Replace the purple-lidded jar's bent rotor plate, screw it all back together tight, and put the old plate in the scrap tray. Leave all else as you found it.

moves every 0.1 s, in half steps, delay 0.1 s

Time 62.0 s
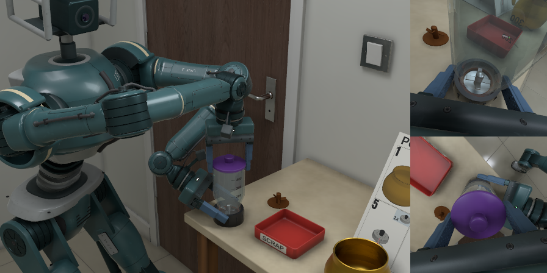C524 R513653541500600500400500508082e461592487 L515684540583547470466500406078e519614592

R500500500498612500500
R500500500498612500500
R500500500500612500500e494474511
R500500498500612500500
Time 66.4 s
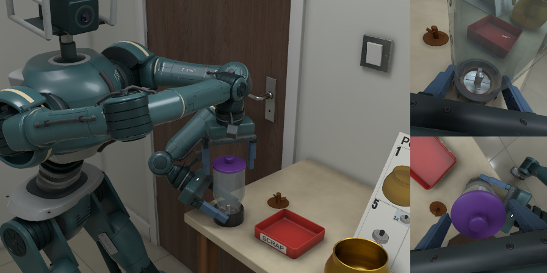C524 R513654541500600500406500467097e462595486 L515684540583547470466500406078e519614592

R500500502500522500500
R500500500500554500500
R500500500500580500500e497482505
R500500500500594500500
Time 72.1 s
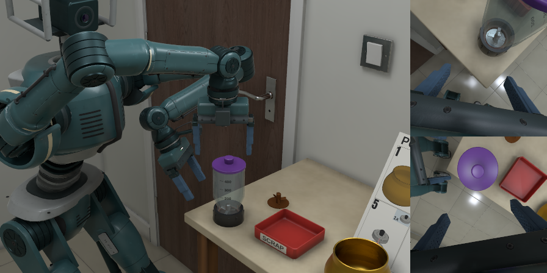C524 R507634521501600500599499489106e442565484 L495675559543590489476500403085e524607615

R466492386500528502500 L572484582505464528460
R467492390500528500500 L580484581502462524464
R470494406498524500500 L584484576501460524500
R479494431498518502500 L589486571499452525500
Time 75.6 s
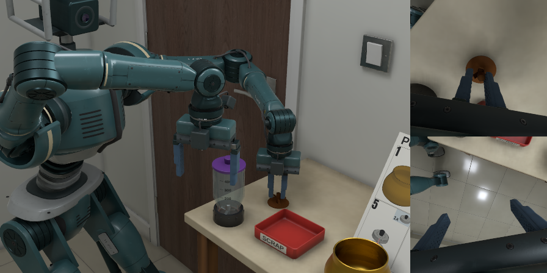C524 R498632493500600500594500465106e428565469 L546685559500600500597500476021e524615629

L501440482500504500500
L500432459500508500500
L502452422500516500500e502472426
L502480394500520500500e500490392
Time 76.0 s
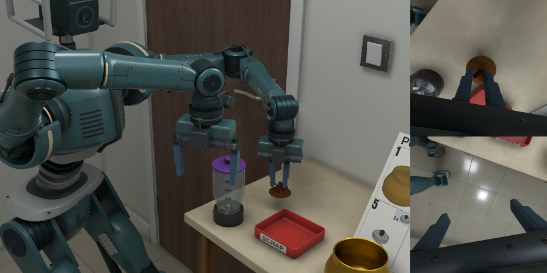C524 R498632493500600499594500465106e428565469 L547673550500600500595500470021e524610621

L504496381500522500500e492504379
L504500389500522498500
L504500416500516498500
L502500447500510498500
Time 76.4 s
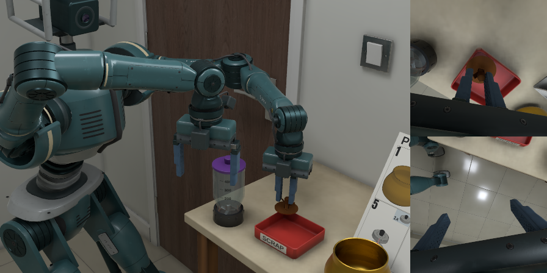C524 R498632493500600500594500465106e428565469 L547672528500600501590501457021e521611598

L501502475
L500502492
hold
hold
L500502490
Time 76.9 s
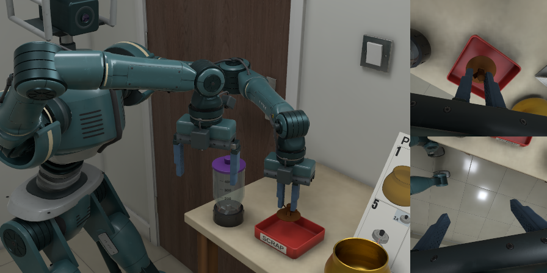C524 R498632493500600500594500465106e428566469 L548673525500600500589500455021e520612594

L498504480
L496512478
L497518484
L499522492
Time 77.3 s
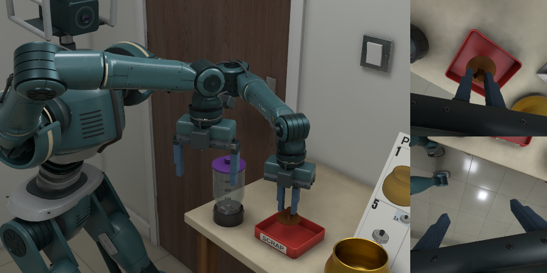C524 R498632493500600500594500465106e428566469 L547674521500600500589500455021e518613590

L500524498
L500530500
L502532500
L500530500
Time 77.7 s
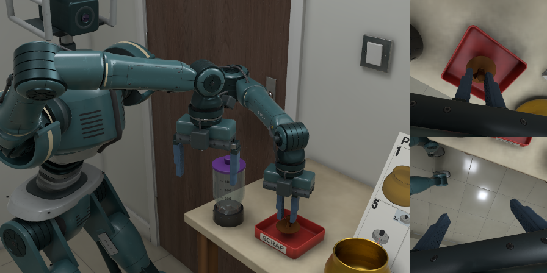C524 R498632493500600500594500465106e428566469 L547680521500600500589500455021e518616589

L500526500500500500521
L500514500
hold
hold
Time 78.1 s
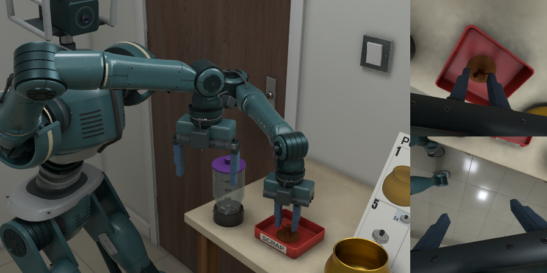C524 R498632493500600500594500465106e428566469 L547684521500600500589500455040e518618589

hold
hold
L500484500
L500464500
L500438502
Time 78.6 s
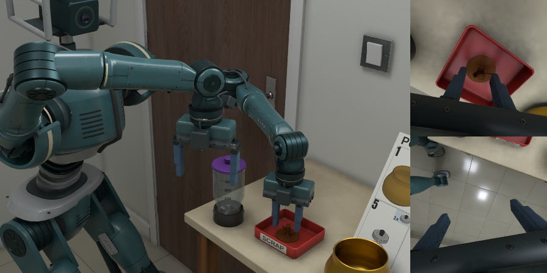C524 R498632493500600500594500465106e428566469 L547682521500600500589500455042e518616589

L500418502
L500402500
L500398500
L500418500
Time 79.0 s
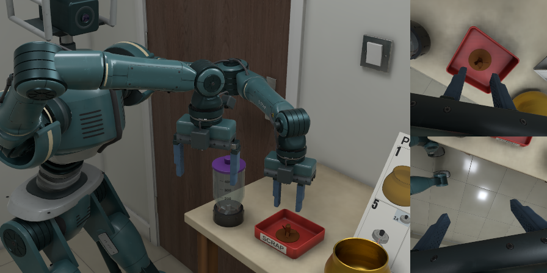C524 R498632493500600500594500465106e428566469 L547664521500600500589500455042e518607590

L500446500500502500500
L498476500
L500492500
hold
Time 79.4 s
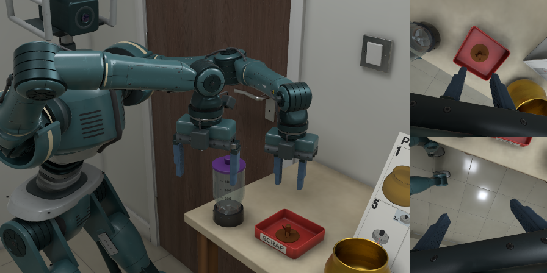C524 R498632493500600500594500465106e428566469 L547654521500600500589500454042e517603590

hold
hold
hold
hold
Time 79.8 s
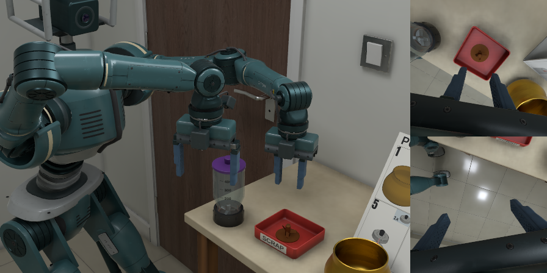C524 R498632493500600500594500465106e428566469 L547654521500600500589500454042e517603589

hold
hold
hold
hold
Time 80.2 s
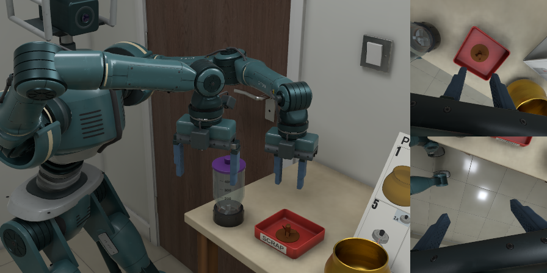C524 R498632493500600500594500465106e428566469 L547654521500600500589500454042e517603589

done
